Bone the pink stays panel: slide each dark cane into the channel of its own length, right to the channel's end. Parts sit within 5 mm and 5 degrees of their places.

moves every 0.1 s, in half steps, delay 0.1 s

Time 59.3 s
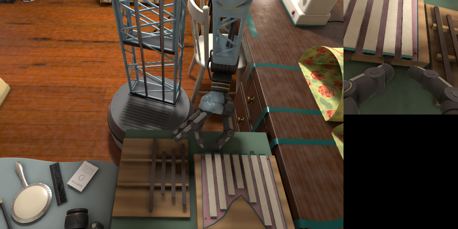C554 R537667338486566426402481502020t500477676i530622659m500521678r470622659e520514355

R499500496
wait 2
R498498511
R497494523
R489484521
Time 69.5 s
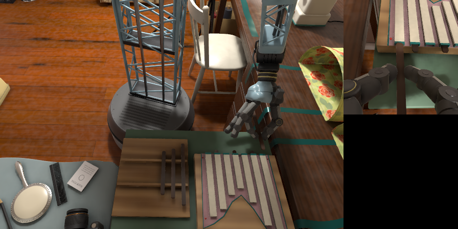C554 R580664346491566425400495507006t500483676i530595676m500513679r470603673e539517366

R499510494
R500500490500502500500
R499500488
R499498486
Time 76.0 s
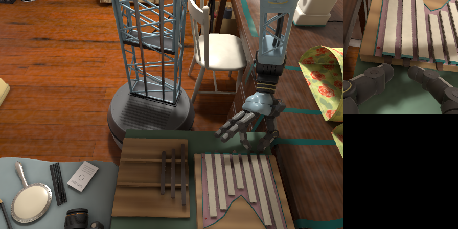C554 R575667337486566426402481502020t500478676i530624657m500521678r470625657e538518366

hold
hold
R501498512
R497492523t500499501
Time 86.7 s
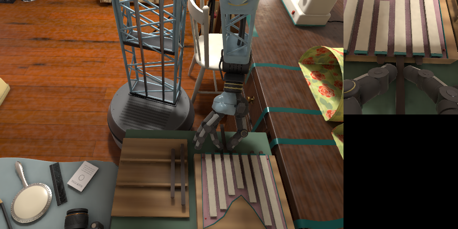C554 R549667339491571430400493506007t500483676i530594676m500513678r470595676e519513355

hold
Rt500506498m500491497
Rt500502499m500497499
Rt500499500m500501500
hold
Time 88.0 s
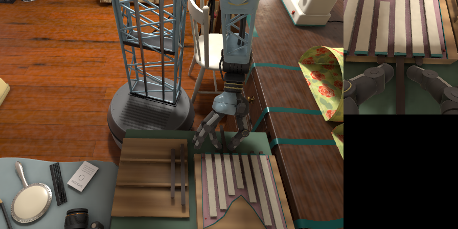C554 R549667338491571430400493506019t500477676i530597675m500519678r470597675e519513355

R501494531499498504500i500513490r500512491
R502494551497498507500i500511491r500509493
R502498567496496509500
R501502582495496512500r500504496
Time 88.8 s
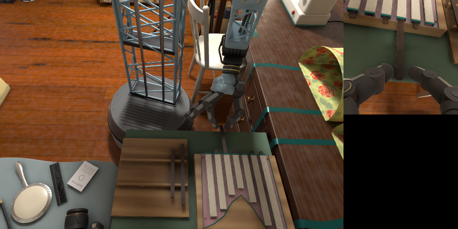C554 R550667361487567427402483502020t500477676i530624657m500520678r470624657e533518362

R473510523
R479506507
hold
R498500500
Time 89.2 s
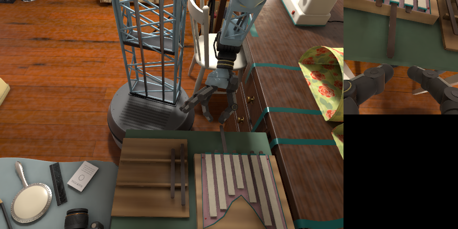C554 R545668367486566426402481502020t500477676i530624657m500520678r470624657e535522363

hold
hold
R498500490
R498500482
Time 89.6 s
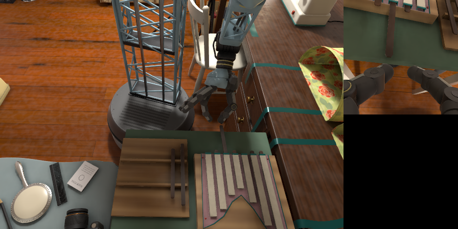C554 R545669367486566426402481502020t500477676i530624657m500520678r470624657e535523363

R498498474
R499496469
R499494461
R501494451
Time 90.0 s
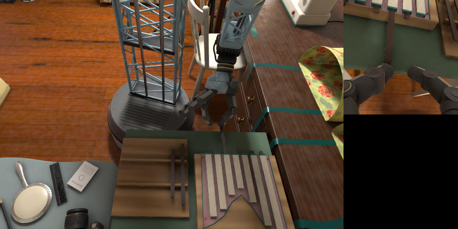C554 R545668362485566426402481502019t500477676i530624657m500520678r470624657e533521362

R500494438
R500496432
R499496434
R498498439
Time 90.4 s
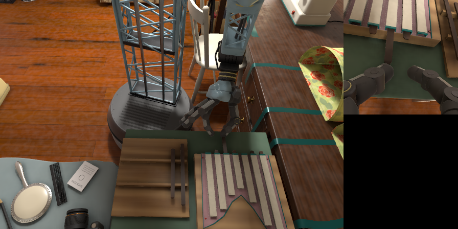C554 R545667349485566426402481502019t500477676i530624657m500520678r470624657e528517359

R498498449
R498498457
R501498469
R501500479e500496500
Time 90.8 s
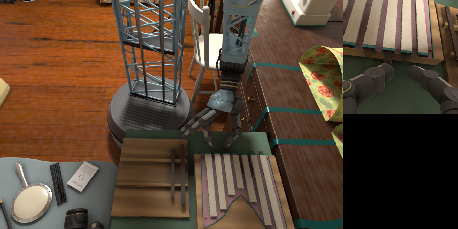C554 R544667339485566426402481502019t500477676i530624657m500520678r470624657e524515357

R500500490
hold
R497502497498500500500
R499500496
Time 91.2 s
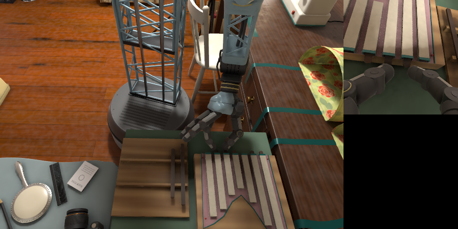C554 R545667338486566426402481502019t500478675i530624657m500520678r470624657e524514357

Rt500499501
hold
R497498507
R499496521t500498501
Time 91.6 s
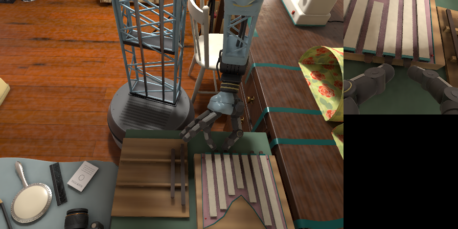C554 R545667338486566426402481501019t500478675i530624657m500520678r470624657e525514357

R491484523500500498500
R480470511t500499500
R456460486501500498500t500500499
R433464467503500495500t500501500
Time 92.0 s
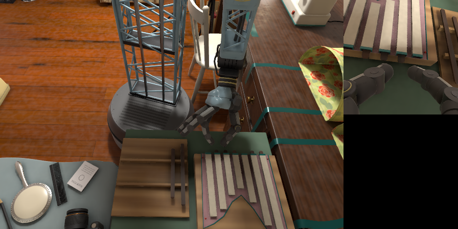C554 R542663341487566426402482501020t500477676i530624657m500520678r470624657e524512357

R413474447503500493500
R405486436503500493500
R401494431504500493500
R403498428504500493500
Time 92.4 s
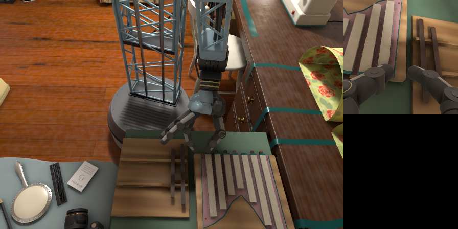C554 R525659330489568427401485501019t500477676i530624657m500520678r470624657e510503352

R404502432504500493500e411476478
R412504439503500493500
R429506451501500496500
R445510466501500498500
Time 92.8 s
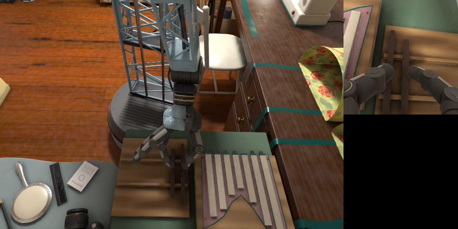C554 R507659317493570429400490501019t500478676i530624657m500520678r470624657e492499347

R467508481
hold
hold
hold
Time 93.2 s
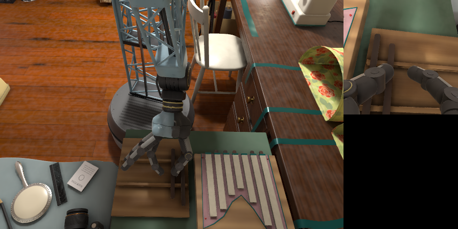C554 R501661314493570429400491501019t500478676i530624657m500520678r470624657e485499346

hold
R500514498500502498500
R500526498
R498532500
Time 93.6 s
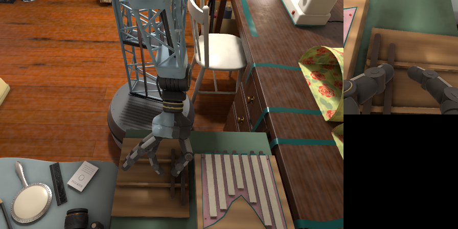C554 R501661314493570429400491501019t500478676i530624657m500520678r470624657e485500346

R498526500
R498516500
R496504499
R488504501t500499500
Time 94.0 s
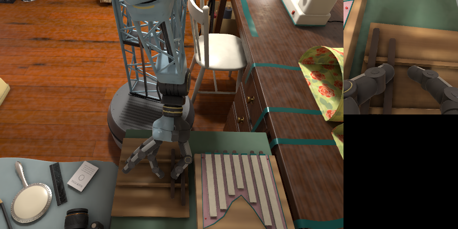C554 R501666314493570429400492501019t500478676i530624657m500520678r470624657e484505345

R478502501
R472502503
R471504501
R482504500
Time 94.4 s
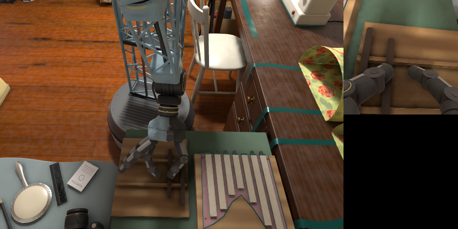C554 R498666314493570429400492502020t500477676i530624657m500520678r470624657e482505345

R492502500
R504498499
R514494497
R521502493
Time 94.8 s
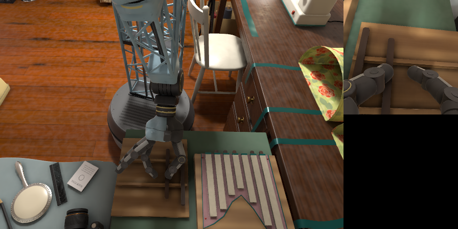C554 R497666314493570429400492501020t500477676i530624657m500520678r470624657e480505345

R523514493e525512502
R515522494
R508522498
hold
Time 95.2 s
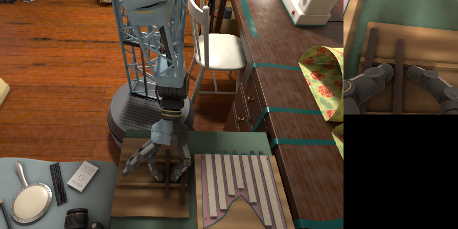C554 R500668312493570429400492501020t500477676i530624657m500520678r470624657e484506345

R500506500
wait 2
R498502500
Rt500503501m500496500
Rt500504501m500494500
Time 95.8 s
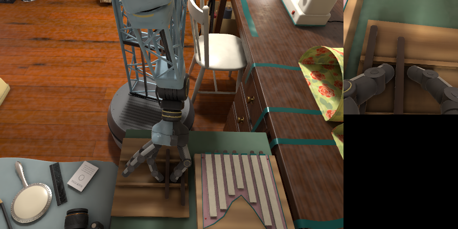C554 R500670312493570429400492502019t500478676i530624657m500520678r470624657e484508345

Rt500505500
Rt500506500m500494500
Rt500506500m500494500
Rt500501499m500499499
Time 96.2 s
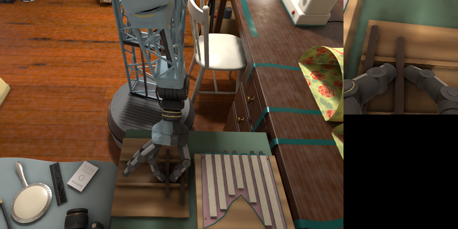C554 R501670312494570429400492501010t500481676i530624657m500515678r470624657e484508345

Rt500507497i500497503m500489495r500497503
Rt500514493i500494505m500478489r500495505
Rt500520491i500493506m500472485r500493506
Ri500492506m500473486r500492506
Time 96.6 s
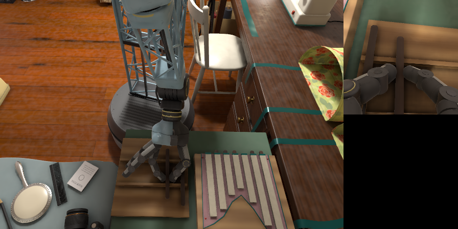C554 R501670312493570429400492501007t500482676i530622659m500512678r470623659e484508345

R498492500i500492506r500492506
R498478500i500492506r500492506
R507462503t500516493i500492505m500476488r500492505
R521452511t500510496i500492505m500484493r500492505
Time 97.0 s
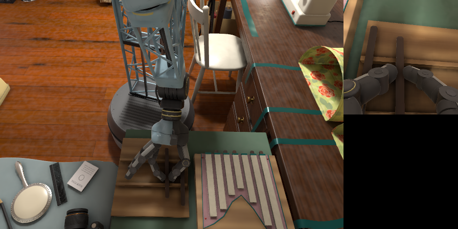C554 R500668312493570429400492502006t500483675i530613666m500512677r470613666e484506345

R543454527t500508497i500492505m500488495r500492505
R569464539i500492505r500492505
R590480551500502500500t500509497i500492505m500486494r500492505e574488516
R598490557t500511496i500492504m500483493r500494503
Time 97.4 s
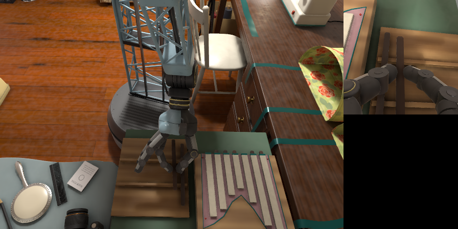C554 R506660316493570429400492501006t500483675i530605671m500513678r470605671e489499347

R602498558500504500500t500509497m500486494
R600500559t500508497m500487495
R600500559i500497501r500498501
R603500560500502500500r500497501
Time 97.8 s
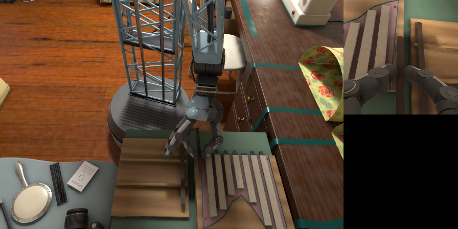C554 R528658328492570429400492504007t500483676i530596676m500513678r470598675e505500350

R603500560i500499500
R600500557502502500500
R593500554502502500500
R586500550
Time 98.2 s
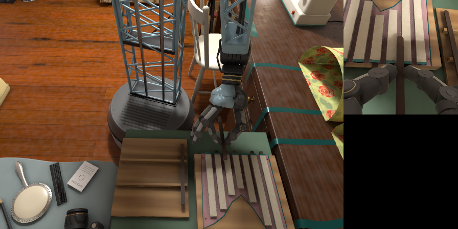C554 R546658338491570430400492505007t500483676i530594676m500513678r470595676e519504355

R569500541e554514528
R552500531e540508521
R533498519e524504513
Re512502507
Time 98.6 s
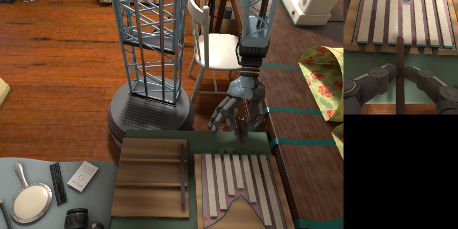C554 R563659348490571430400492506007t500483676i530594676m500513678r470595676e530506361

hold
hold
hold
hold
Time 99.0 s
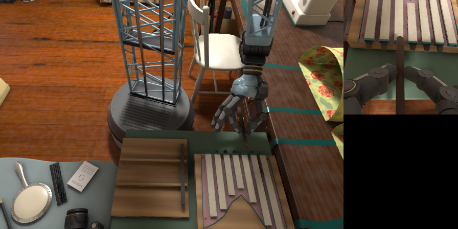C554 R565658349490571430400492506007t500483676i530594676m500513678r470595676e531507362

hold
R500510500
R500522500
R500530500
R499530502
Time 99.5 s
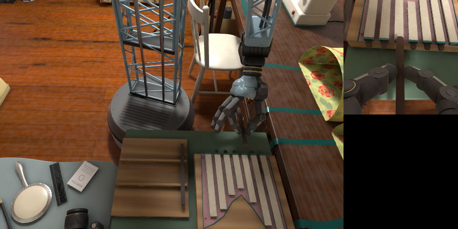C554 R565660349490571430400492505007t500483676i530594676m500513678r470595676e532508362

R499528502500500498500
R498526500
R500518498
R499508496
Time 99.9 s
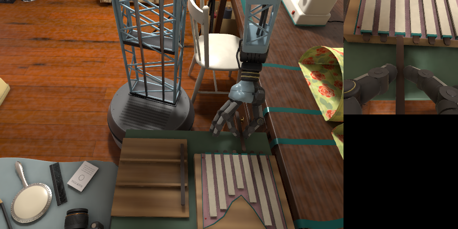C554 R565665349491571430400493506007t500483676i530594676m500513678r470595676e532514362

R500498490
R499498488
R500498484
R500500484
